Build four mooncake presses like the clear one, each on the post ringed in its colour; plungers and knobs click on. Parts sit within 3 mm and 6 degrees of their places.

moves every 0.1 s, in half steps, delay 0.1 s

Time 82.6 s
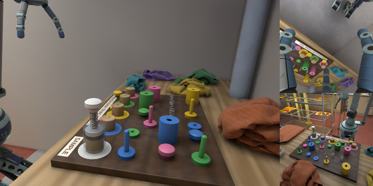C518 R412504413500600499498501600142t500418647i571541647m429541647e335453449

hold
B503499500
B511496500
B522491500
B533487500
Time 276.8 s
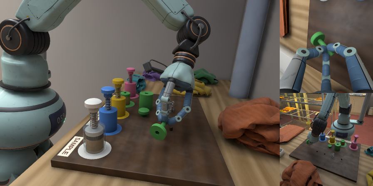C518 R519551360473586456545552573004t500494644i510504645m489505646e469446406

R494484501527494486500t500501499
R493488502527492486500m513497494
R493488502527492486500i487498494
R494486501527492486500t500501500
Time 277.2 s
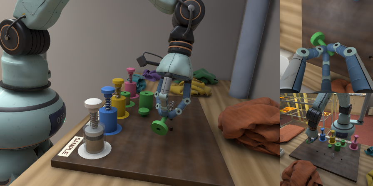C518 R519547361485595473546531583004t500494644i510504645m489505646e461440402

R494488501529492487500t500503498i488498494m512497494
R494488501527492486500
R494490501528492484500t500502499i488499494
R493492502531492487500t500503499i488498494
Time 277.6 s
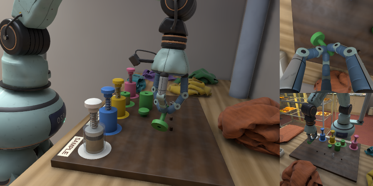C518 R518545362496600493543508590003t500494643i510504645m489505646e455436399

R493496502533490491500
R493500502535488492500
R493502502536486494500
R492502504535486492500t500501499i488499494
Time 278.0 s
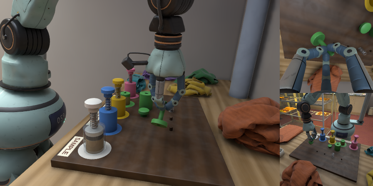C518 R516544363504598517536483592003t500495644i510504645m489505646e453436393

R492502504535488492500
R492502501533490491500
R494502501533492491500t500503499m513497494
R493502502533492491500
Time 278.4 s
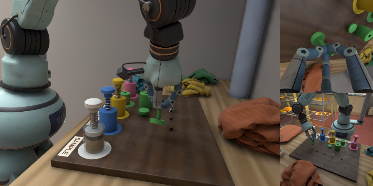C518 R515544364507591542526458587003t500494643i510504645m489505646e455441385

R493502502532492490500t500501500m513498494
R494502501533494488500
R493502502533494488500t500501499
R493502502532492490500
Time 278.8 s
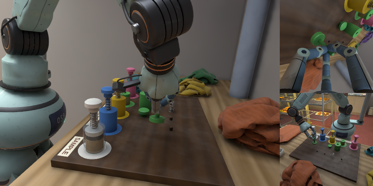C518 R514544366510577563517436575003t500495644i510504645m489506646e456448377

R496506502530492491500
R499518502519496495500t500502499m513496494
R499530502
R499532502
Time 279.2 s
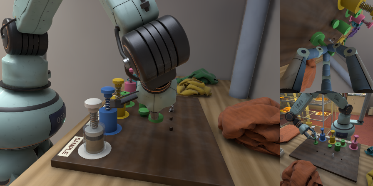C518 R513545366511562577510422562003t500495643i510504645m489506646e459456370

R500532500
R500520500
R500506500
Ri488498495
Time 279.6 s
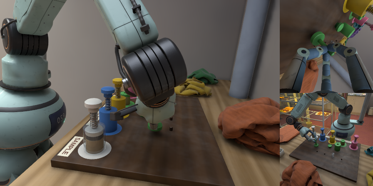C518 R513551366511562578510421561003t500495643i510504645m489506646e460459368

hold
R500502500m513496493
R500512500494500501500i488498494
R500520500490500500500
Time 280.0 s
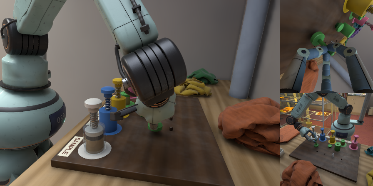C518 R513551366511562578510422561003t500495643i510504646m489506646e460459368

R502518501493500499500
R502512501
R500508500m513497493
R500508500
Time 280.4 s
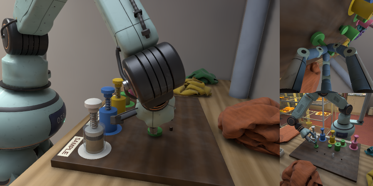C518 R513555367511566575509424565003t500495643i510504646m489506646e461459369

hold
Rt500501500i488499495m512498494
hold
hold
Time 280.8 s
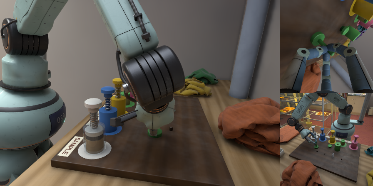C518 R513556367511566575509424565003t500495644i510504646m489506646e461460368

Ri494499497m506499497
Rt500500499i500499500m500499500
Rt500498500i502501500m498501500
Rt500495500i503502500m497502500
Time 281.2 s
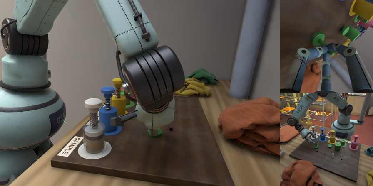C518 R513556367511566575510425565005t500494644i511504646m488506647e461460368

Rt500489502i507505500m493505500
Rt500489502i506505500
Rt500491502m496503500
Rt500495501m499501500
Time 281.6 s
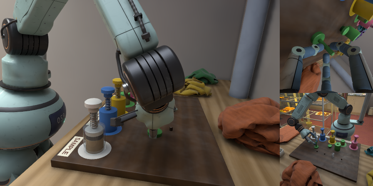C518 R513556367511566575510425565022t500483645i517509646m482510646e461460368

R501494498t500495501i502502500m499501500
R501482498
R500472500
R499470502t500499500m499501500
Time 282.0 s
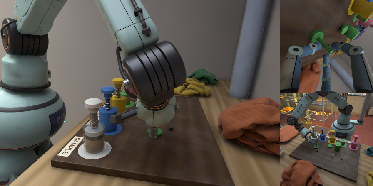C518 R513554366511566575510425565028t500478647i519511646m481511646e461459369

R500470500
R500470500
R500474500493502502500
R500484503484506507500
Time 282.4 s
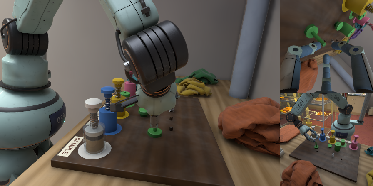C518 R513547366512566574510425565030t500477647i520511646m480512647e459455371

R501492506475508511500
R501494506473508511500
R501494506473510511500
R501492506473510511500
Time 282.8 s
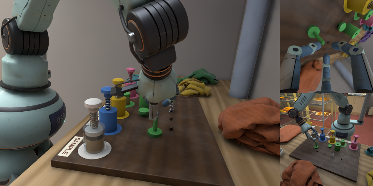C518 R513546367510579561519439577030t500477647i520511646m480512647e456447377

R501492506473508511500
R501494506473508511500
R501496506473510511500t500502499i498499499m502499499
R501500506472512508500t500505498i494497498m506496498
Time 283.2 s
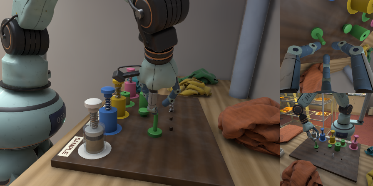C518 R513544368507590543529457586030t500477647i520511646m480512646e454440385

R502502507472512506500t500501500i499500500m501499500
R502504507474510507500t500503500i496498499m504498499
R501506506472510508500t500500501i501500501m500500501
R501506506472512508500t500501500i498499500m503499500
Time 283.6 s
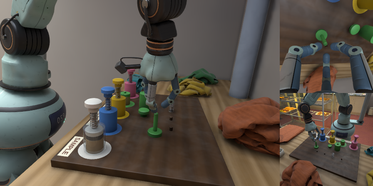C518 R513545368504597523539477589022t500481646i516509645m484509645e452436393

R499504507472512506500t500499501i502501501m498501501
R501504506472510506500t500503499i497499499m503498499
R501504506478508505500t500500501i501501501m499501501
hold
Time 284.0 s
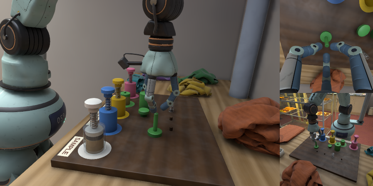C518 R513546369501600503547497588020t500482646i515509645m485509646e451433399

Rm498501501
Rt500499500
hold
R500504500
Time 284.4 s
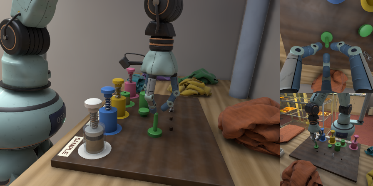C518 R513547369500600500548500588023t500480647i517510646m483510647e451433401

R502510501
R502518501
R500528503
R499534502
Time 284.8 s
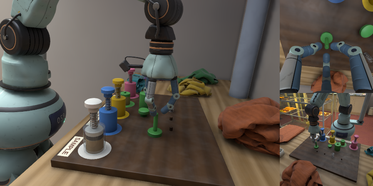C518 R513549369500600500548500588023t500480647i517510646m483510647e452434400

R500536500
R500534500t500505500i496498500m505497500
R500526500
R500516500t500506500i496497500m505497500
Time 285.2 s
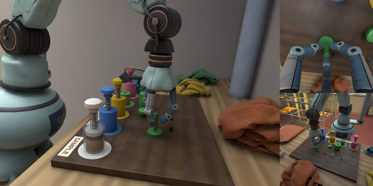C518 R513557369500600500548500588019t500483647i515509647m485509647e456437399

Rt500506500i496497500m505497500
Rt500505500i496497500m505497500
Rt500506500i495497500m505497500
Rt500506497i492496496m508495495
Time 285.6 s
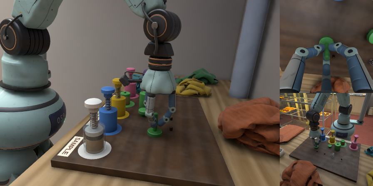C518 R513558369500600500548500588009t500488647i512507647m490506648e457437398

Rt500517490i479488485m521488484
Rt500526481i469482472m532481471
R500492500t500527480i467481469m534481468
R499474502i467481470m533481469
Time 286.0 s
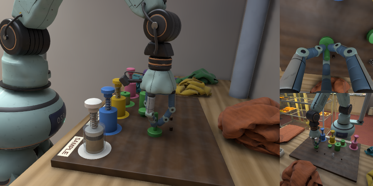C518 R513558369500600500548500588005t500491646i510506646m491505646e457437398

R495456509t500526482
R489438522i468482471
R480434543
R471440564
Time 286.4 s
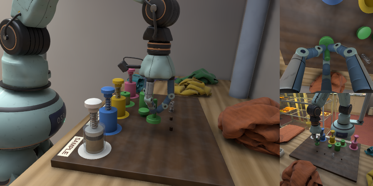C518 R512548373501600500548500588005t500491646i510506646m491505646e451433401

R464454579
R460466586
R460476589
R459482591
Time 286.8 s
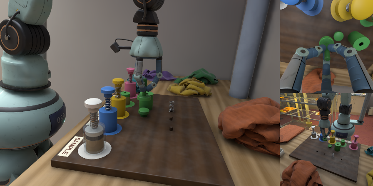C518 R504538390501600500548500588005t500491646i510506646m491505646e440424411

R458488592
R458492592
R459496591
R459498588
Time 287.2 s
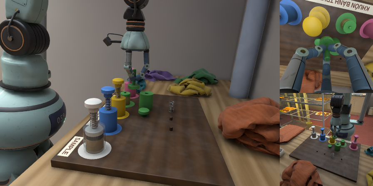C518 R495536410501600500548500588005t500491646i510506646m491505646e429420418

R464510579
R472526562502500501500
R483534540
R494532516
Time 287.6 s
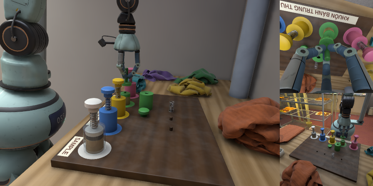C518 R488539425500600500548500588005t500491646i510506646m491505646e424418421

R497522503
R500510500
R500502500
hold
